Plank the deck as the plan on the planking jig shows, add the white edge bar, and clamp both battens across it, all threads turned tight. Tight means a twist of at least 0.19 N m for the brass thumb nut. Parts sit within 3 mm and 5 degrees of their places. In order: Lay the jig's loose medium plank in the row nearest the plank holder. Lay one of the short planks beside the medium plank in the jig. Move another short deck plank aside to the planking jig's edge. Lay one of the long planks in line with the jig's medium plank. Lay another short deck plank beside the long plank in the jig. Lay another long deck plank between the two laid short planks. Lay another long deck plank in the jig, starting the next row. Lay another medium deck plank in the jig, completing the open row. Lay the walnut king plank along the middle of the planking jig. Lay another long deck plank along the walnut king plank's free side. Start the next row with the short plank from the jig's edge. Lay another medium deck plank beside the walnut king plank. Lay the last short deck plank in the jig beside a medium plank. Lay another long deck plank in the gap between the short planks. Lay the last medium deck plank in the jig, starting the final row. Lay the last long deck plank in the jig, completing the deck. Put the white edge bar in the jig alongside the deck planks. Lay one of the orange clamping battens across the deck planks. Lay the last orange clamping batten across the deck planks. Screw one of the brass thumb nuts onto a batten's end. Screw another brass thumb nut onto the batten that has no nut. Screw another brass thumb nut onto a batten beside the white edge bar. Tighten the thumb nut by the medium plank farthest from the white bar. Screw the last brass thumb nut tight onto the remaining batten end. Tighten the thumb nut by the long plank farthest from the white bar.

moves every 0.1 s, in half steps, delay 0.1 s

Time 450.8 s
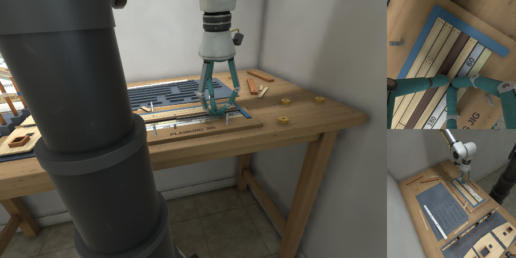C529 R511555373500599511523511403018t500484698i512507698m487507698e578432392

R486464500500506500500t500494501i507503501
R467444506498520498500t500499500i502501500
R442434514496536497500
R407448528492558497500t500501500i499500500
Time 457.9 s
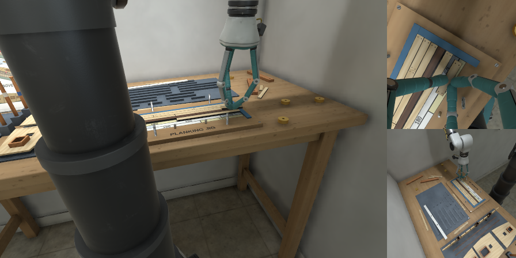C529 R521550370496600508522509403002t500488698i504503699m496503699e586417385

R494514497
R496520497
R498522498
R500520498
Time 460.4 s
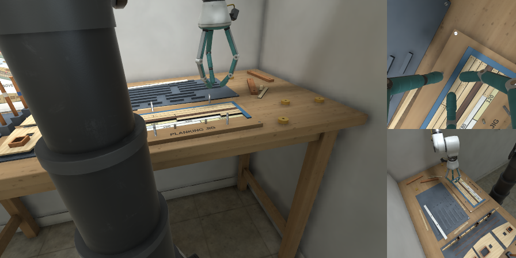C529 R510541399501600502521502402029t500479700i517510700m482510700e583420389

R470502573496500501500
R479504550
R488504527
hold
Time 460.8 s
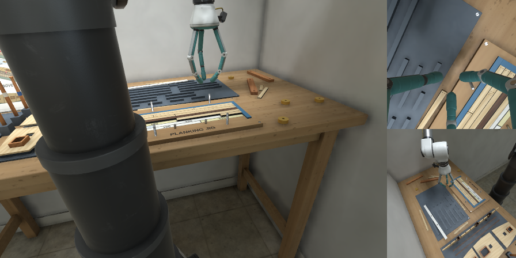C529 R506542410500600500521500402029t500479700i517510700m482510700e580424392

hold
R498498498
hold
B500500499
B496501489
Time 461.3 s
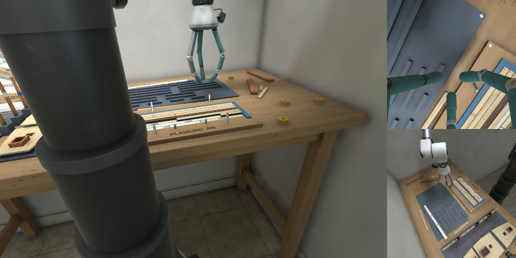C529 R506542410500600500521500402029t500479700i517510700m482510700e580424393

B490502471
R501496492500500502500 B485503456
B483503452
B485502458
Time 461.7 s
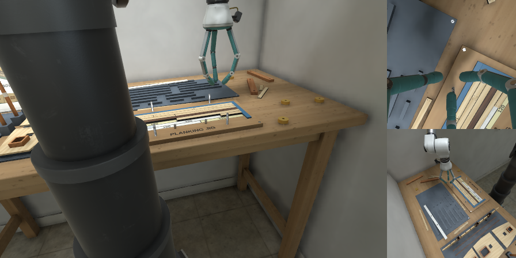C529 R520542399500600500510500401029t500479700i517510700m482510700e592424373

B490501473
hold
hold
hold
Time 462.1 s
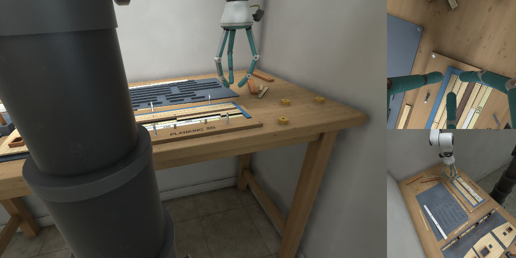C529 R526542394499600500505500400029t500479700i517510700m482510700e596424365

hold
hold
R506482501500498500500t500502500i499500500m501500500
R515470510500494500500
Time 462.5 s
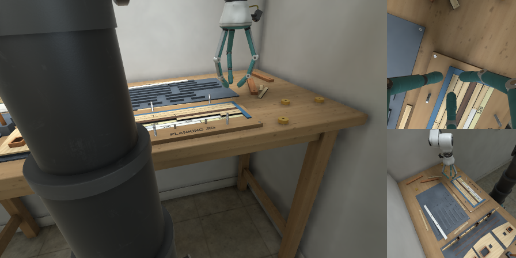C529 R526542395499600500506500400028t500479700i517510700m482510700e596424365

R540472530500478500500
R566482549500460500500
R593492571500436500500
R608498583502416500500
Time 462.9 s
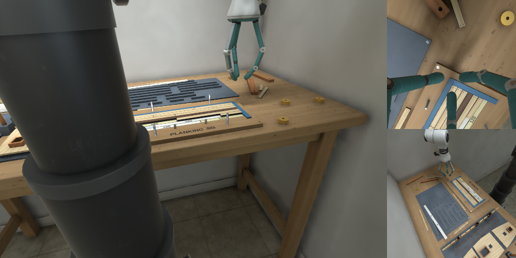C529 R536538403500600499527500404026t500481699i517510700m483510700e599418361

R613510586502404500500
R608526581502404500500
R592544567502416498500
R570558552502434498500
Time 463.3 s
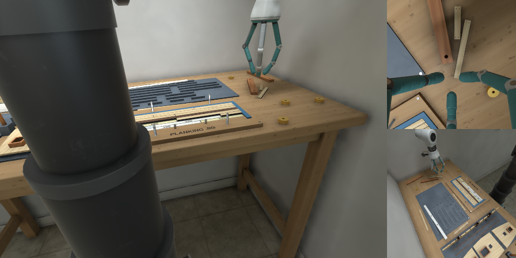C529 R555543418499600499573500432026t500481699i517510700m483510700e599417360

R546556534502454498500
R530546520502472498500
R513526510502486500500
hold
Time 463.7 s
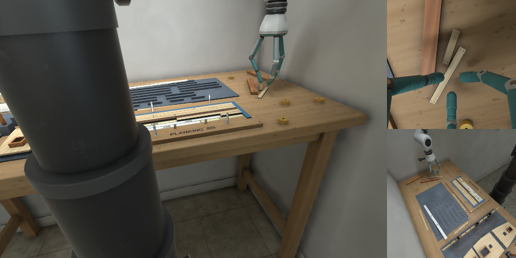C529 R562552423500600500586500449026t500481699i517510700m483510700e598422363

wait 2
R499498496
hold
R499502496502500502500
R499510496503500506500
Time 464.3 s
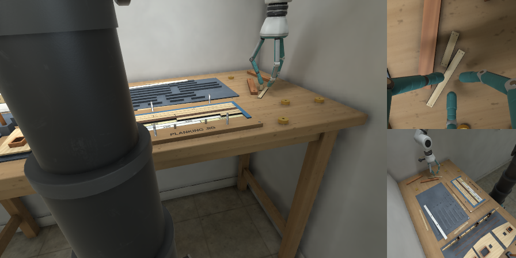C529 R562552423499600500586501450026t500481699i517510700m483510700e598422363

R501520494505500509500
R503524494507500511500
R503524496507500511500
R500520498
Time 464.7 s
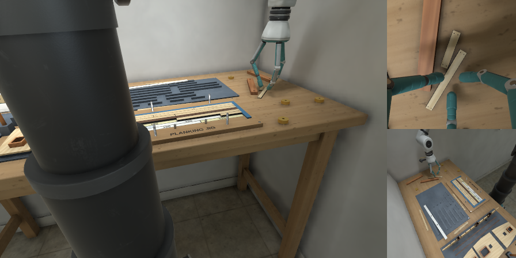C529 R562556423494600503586507450026t500481699i517510700m483510700e598423362

R498514498
R498510498
hold
hold
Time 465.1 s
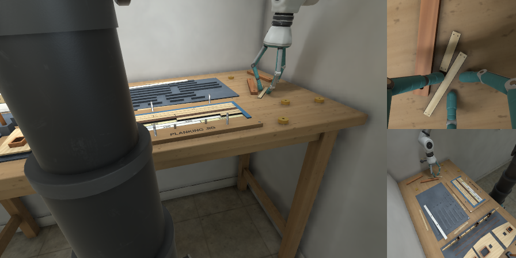C529 R562559423492600504586509450026t500481699i516510700m483510700e598424363

Rt500503500i498498500m503498500
Rt500505500i496497500m505497500
Rt500505500
Rt500505500i496498500m505498500
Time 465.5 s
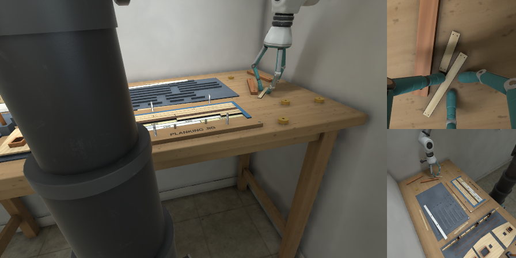C529 R562559423492600504586509450019t500485700i514508699m486508700e598424363

Rt500501500i496498500m504498500
Rt500499500i496498500m505497500
Ri496497500m504497500
Ri495497500m505497500
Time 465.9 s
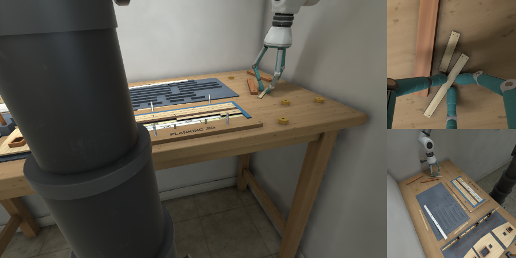C529 R562559423492600505586509450013t500485700i510506700m491506700e598424363

Rm505497500
Ri495497500m505497500
Ri495497500m504497500
Rt500503499i497498499m503497499
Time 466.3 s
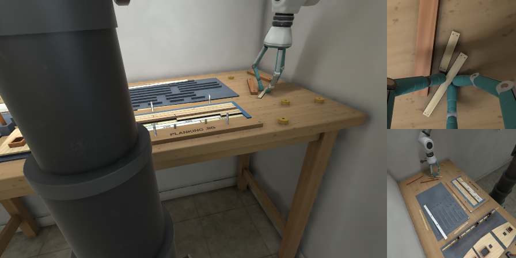C529 R562559423492600504586509450007t500484700i506504700m495504700e598424363

Rt500510497i491494495m510493495
Rt500511497i489493494m512493494
R497498495t500510497i488493495m513493494
R495482493t500511496i487492494m514492493
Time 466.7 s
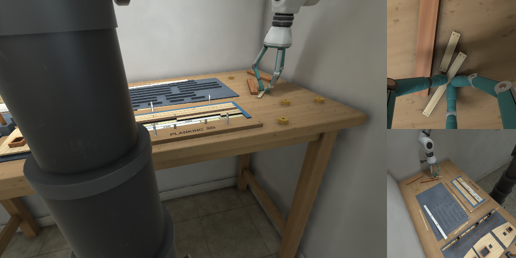C529 R562559423492600505586510450003t500487699i505503699m496503700e598424363

R489462488500502500500t500512496i485492493m515491493
R469438476500508500500t500513496i484491493m516490492
R445428460500514498500t500514495i483490492m517489491
R409444439502520498500
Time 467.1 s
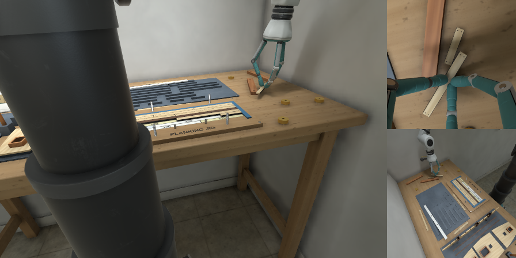C529 R558551420492600505584509447002t500487699i505503699m496503699e599418360

R386470422502526498500
R369490411502532500500
R365496409500536500500
R363498407500540498500
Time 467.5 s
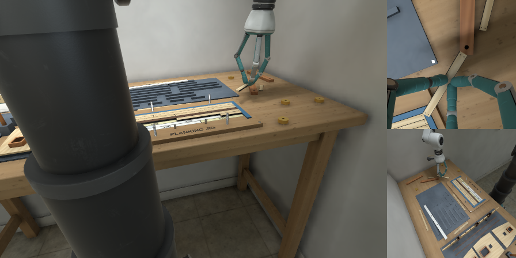C529 R537547406494599508574510433002t500487699i505503699m496503699e599419361

R363498407500542498500
R363496409502544498500e459572549
R363496409502544498500
R363496409502542498500
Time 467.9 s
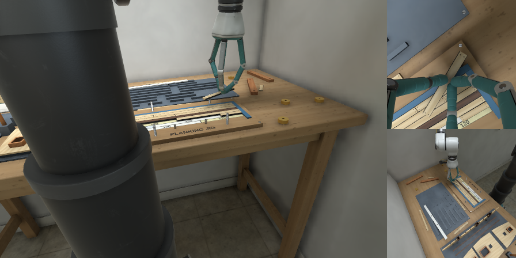C529 R513547390497599510554510417002t500487699i505503699m497503699e592432369

R365498409501540496500
R365498409501538496500
R369498411502536498500
R380498419502530498500e387610533
